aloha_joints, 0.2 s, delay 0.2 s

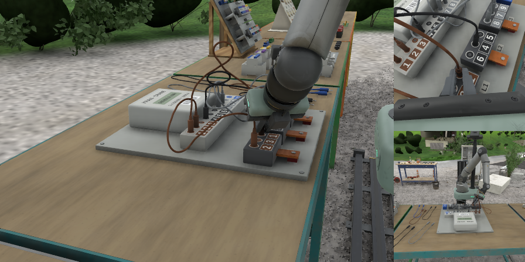R joints -62 30 -21 137 -57 41 155, 367 95 871, 36 -61 -71, -87 -50 0, 11. Torso joints 503. Base. Camera 205 916 1170, 33 -88 -35, -94 -35 -1
[-1.088, 0.530, -0.370, 2.398, -0.988, 0.714, 2.711, 0.10, 0.503, 0.000, 0.000, 0.000]

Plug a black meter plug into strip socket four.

[-1.090, 0.524, -0.367, 2.396, -0.981, 0.722, 2.705, 0.24, 0.503, 0.000, 0.000, 0.000]
